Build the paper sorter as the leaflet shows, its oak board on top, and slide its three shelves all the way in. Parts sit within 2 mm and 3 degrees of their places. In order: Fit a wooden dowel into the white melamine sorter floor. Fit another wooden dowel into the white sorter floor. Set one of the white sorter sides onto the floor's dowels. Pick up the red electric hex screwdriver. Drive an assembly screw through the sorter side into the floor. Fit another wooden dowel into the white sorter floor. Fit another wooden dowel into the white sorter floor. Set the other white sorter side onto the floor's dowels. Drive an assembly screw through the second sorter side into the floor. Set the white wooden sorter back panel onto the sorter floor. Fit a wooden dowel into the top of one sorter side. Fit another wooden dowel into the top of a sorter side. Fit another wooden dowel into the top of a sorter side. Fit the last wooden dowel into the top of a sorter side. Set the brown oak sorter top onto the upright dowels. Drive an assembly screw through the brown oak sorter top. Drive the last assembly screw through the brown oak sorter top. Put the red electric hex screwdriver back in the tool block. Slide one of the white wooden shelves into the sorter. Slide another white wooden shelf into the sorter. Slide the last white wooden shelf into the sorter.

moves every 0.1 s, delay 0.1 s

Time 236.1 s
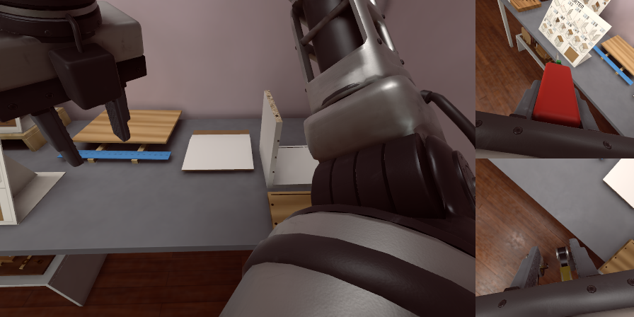C539 R462534298477595518559499581045e526492338 L397511231447562557573500568042e408515141 E445540

B541501530
B530501523
B518500514
hold
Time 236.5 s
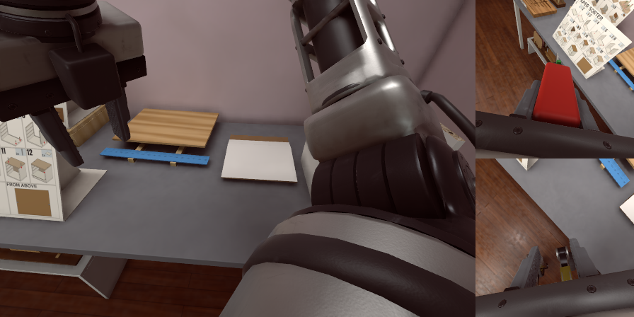C539 R462535298477596518559499581045e526492338 L397511231447562557573500568042e409515141 E445540

B500500497
B499500491
B500500487
B501500483
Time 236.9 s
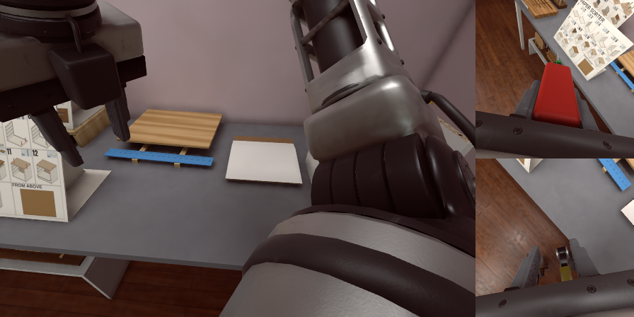C539 R462534298476595518559499581045e526492338 L397511231447562557573500568042e408515141 E445540

B501500478
R501500500 L501499501 B501500473
R501500501 B500500468
B500500464
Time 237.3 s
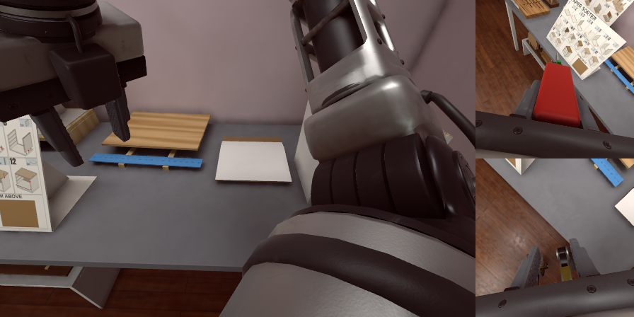C539 R462534298476595518559499581045e526492338 L397511231447562557573500568042e408515141 E445540

B500500460
L500499500 B500500456
B500500451
R501500500 B500500447
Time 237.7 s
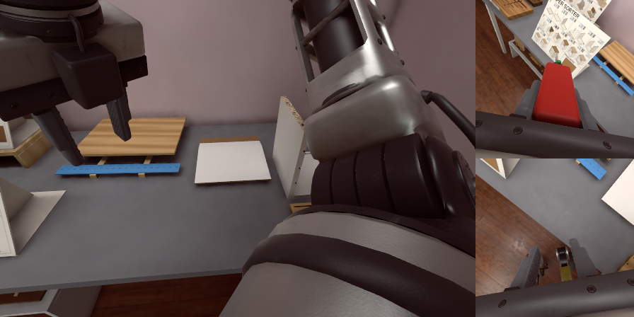C539 R462534298476595518559499581045e526492338 L397511231447562557573500568042e408515141 E445540

B500500443
B500500440
B500500437
B500500433
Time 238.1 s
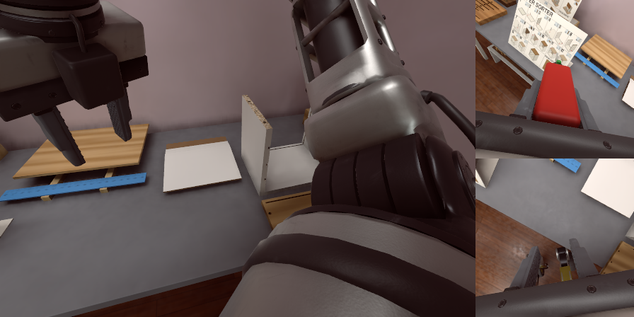C539 R462534298476595518559499581045e526492338 L397511231447562557573500568042e408515141 E445540

B500500430
B500500427
B500500425
B500500422
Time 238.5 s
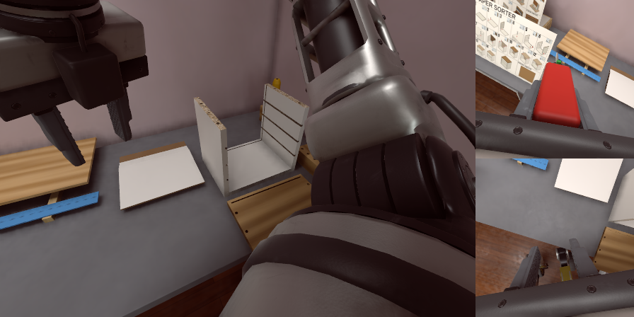C539 R462534298476595518559499581045e526492338 L397511231447562557573500568042e408515141 E445540

L501499501 B500500420
B500500418
L500499500 B500500417
B500500416
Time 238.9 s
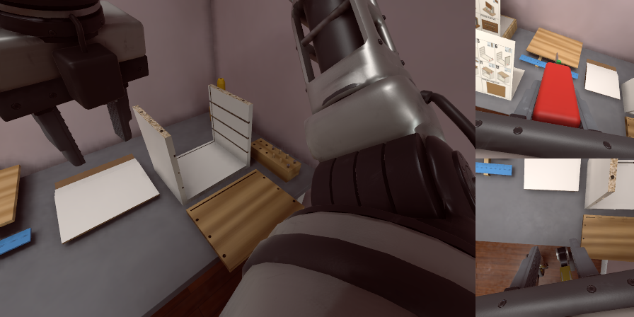C539 R462534298476595518559499581045e526492338 L397511231447562557573500568042e408515141 E445540

B500500415
B500500413
B500500413
L501499500 B500500413
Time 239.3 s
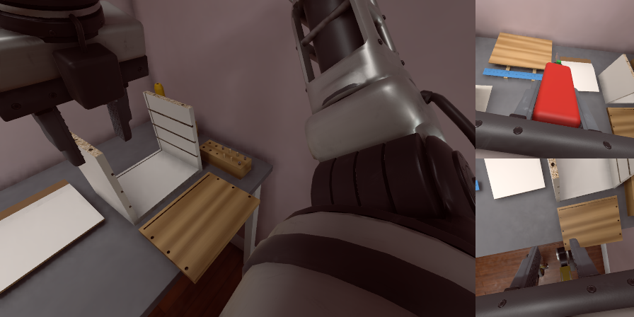C539 R462534298476595518559499581045e526492338 L397511231447562557573500568042e408515141 E445540

R501500500 B500500413
B500500413
B500500413
R500500500 B500500414
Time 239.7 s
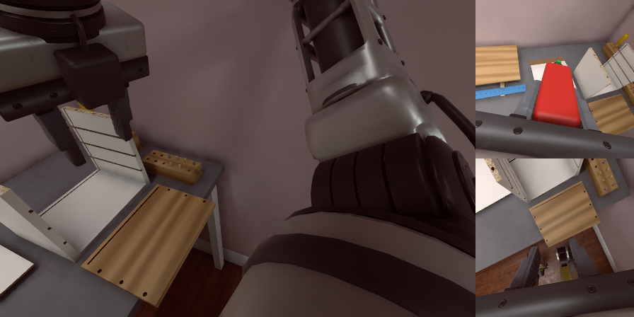C539 R462534298476595518559499581045e526492338 L397511231447562557573500568042e408515141 E445540

B500500415
B500500417
B500500418
B500500420
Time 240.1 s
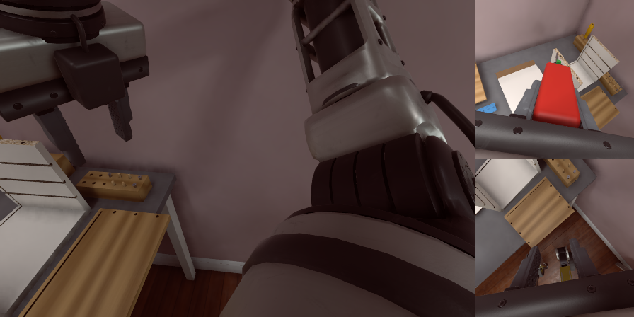C539 R462534298476595518559499581045e526492338 L397511231447562557573500568042e408515141 E445540

B500500422
B500500425
B500500428
B500500430
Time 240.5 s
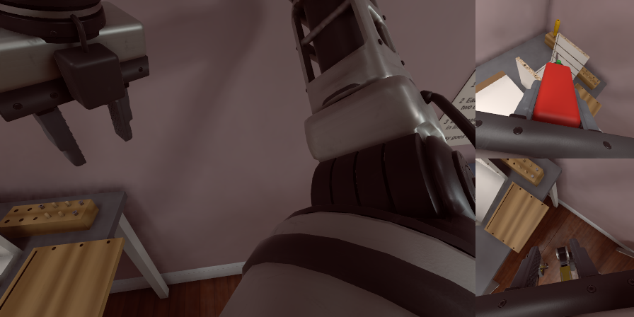C539 R462534298476595518559499581045e526492338 L397511231447562557573500568042e408515141 E445540

B500500433
B500500436
B500500440
L500499499 B500500443
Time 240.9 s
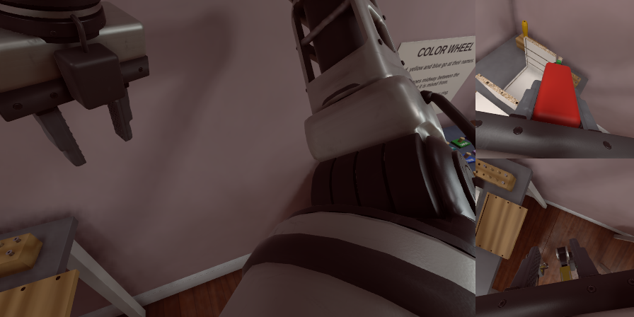C539 R462534298476595518559499581045e526492338 L397511231447562557573500568042e408515141 E445540

B500500447
B500500451
B500500456
B500500460
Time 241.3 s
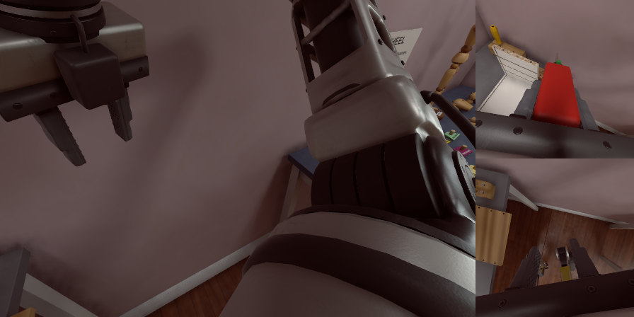C539 R462534298476595518559499581045e526492338 L397511231447562557573500568042e408515141 E445540

R499500499 B500500464
L501499499 B500500468
B500500473
B500500478
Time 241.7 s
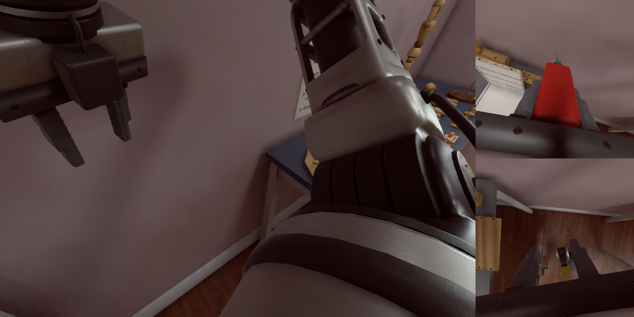C539 R462534298476595518559499581045e526492338 L397511231447562557573500568042e408515141 E445540

B500500482
L500499499 B500500487
B500500492
hold
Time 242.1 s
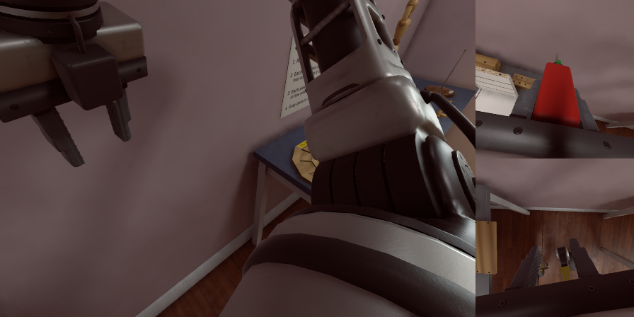C539 R462535298476595518559499581045e526492338 L397511231447562557573500568042e408515141 E445540

hold
hold
E506500
E523498
E549496
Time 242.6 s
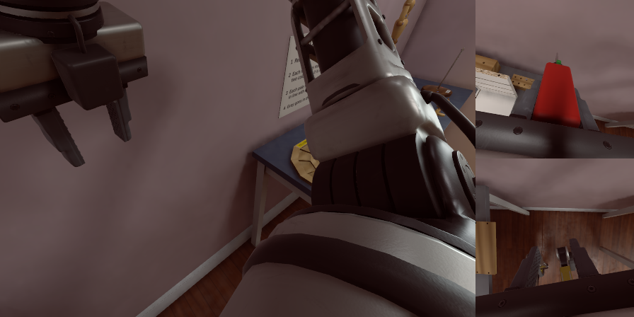C539 R462534298476595518559499581045e526492338 L397511231447562557573500568042e408515141 E445540

E579493
E608491
E633489
E651487
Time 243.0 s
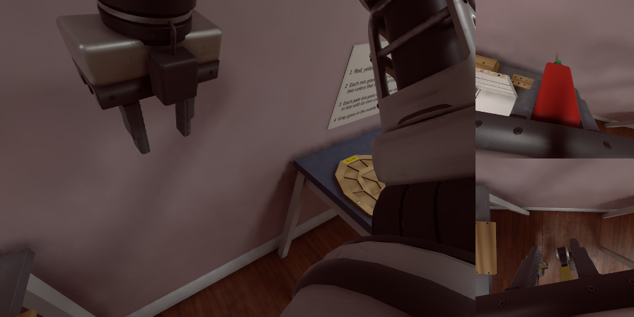C538 R483535306483595524579499561045e556492326 L401511260465562570589500545042e387516171 E461538

E662486
E665486
E661486
E649487
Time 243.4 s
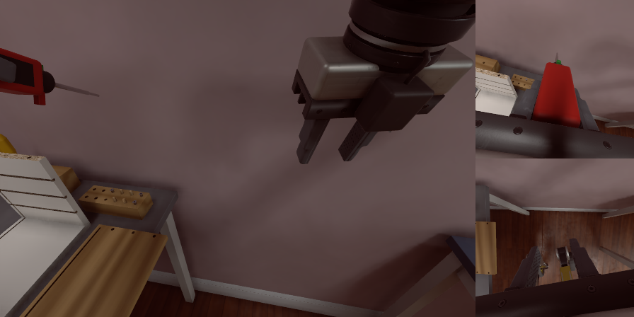C534 R535536299502595530600499498045e605493270 L443513314516562576598500479042e376517253 E500535

E630489
E604491
E574494
E542497
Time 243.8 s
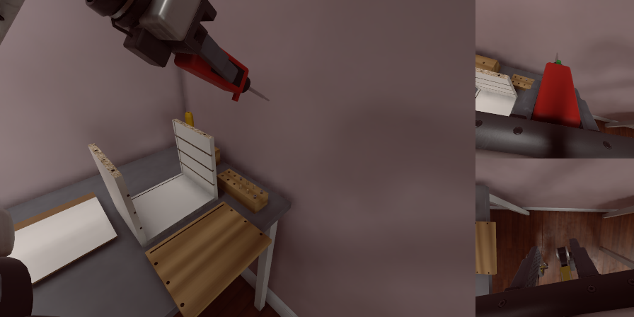C531 R569537267518595524582499443045e610495204 L501514331556562554569500428042e411518318 E534532

hold
hold
hold
hold
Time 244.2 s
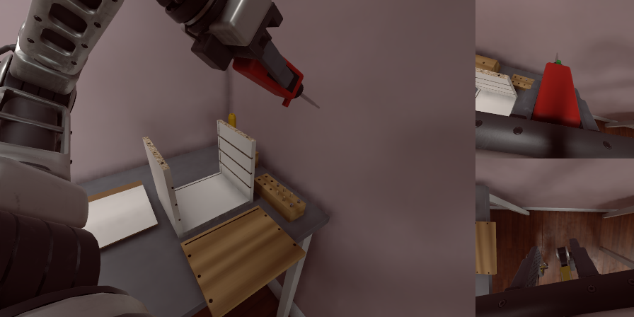C531 R574538257521595521573499431045e606495188 L516514330564562545558500419042e425518330 E542532

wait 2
L500500501501501502500
L501502503503503504500
L504505508506507508500
L506509513508511512500
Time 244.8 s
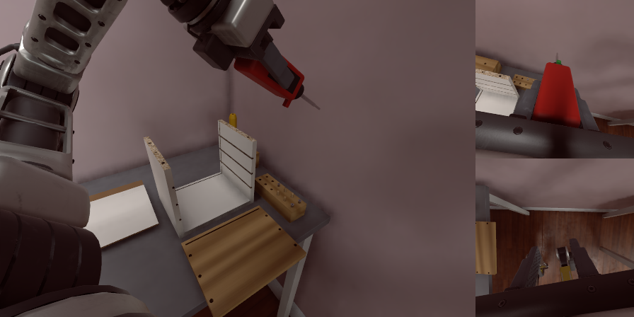C531 R574538256521595521573499431045e606495188 L516514331563563545556503417042e426518331 E542532

L507512518510515516500
L508513521511517518500
L508515521511518519500
L508515521511519519500
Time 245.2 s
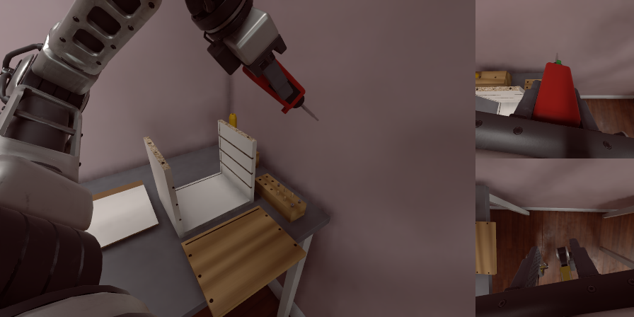C531 R574538256521595521573499431045e606495188 L520519338557571542535526410042e430519333 E542532

L508515521510520518500
L508515521510520518500
L508515521509521518500
L508514520508522518500
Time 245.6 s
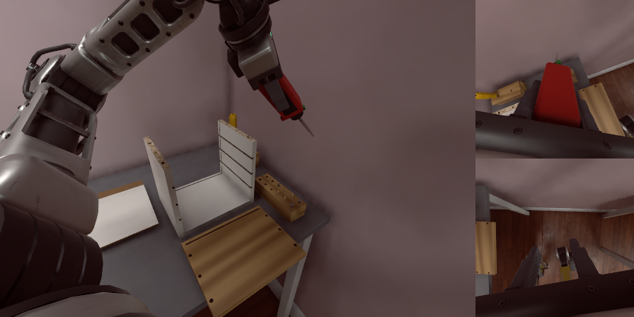C531 R574538256521595521573499431045e606495188 L523527347547579538498544410042e435519335 E542532

L509514520508522517500e514496504
L508515521508522517500
L508515521507523516500
L508515520505523516500
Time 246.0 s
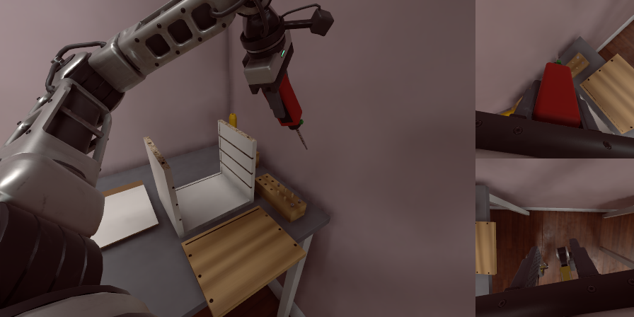C531 R574538256521595521573499431045e606495188 L527533356537586534458548423042e442518337 E542532

L508515520504524516500
L507516519504524516500
L507516519504525515500
L508516519503525515500
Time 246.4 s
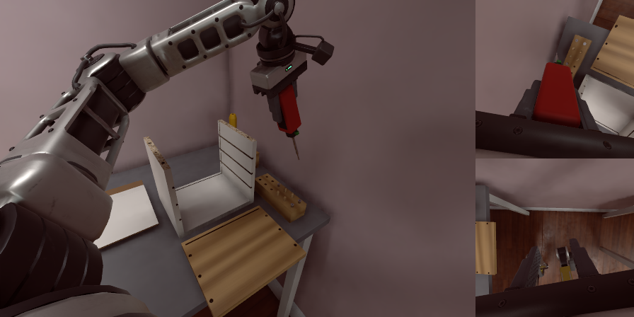C531 R574538256521595521573499431045e606495188 L531541365526592528424538448042e450518339 E542532

L508516519502525514500
L507517519501525514500
L506518518500526514500
L506518516499525513500
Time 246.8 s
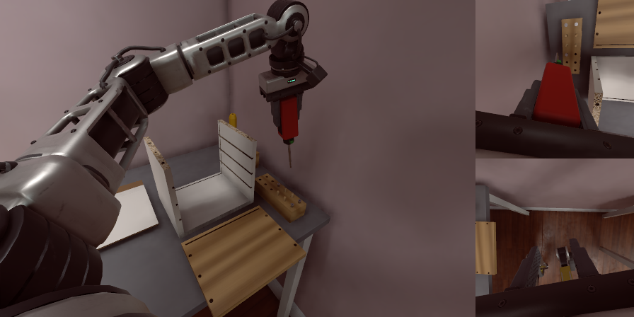C531 R574538256521595521573499431045e606495188 L534548374516596523404520481042e460519340 E542532

L505517513499523511500
L503515510499519509500
L501510505499514506500
L500506502500508503500
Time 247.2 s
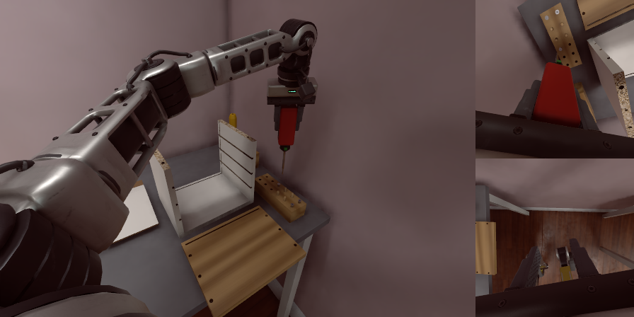C531 R574538256521595521573499431045e606495188 L536556379506598517401503515042e470520340 E542532

L500502500500504502500
hold
hold
hold
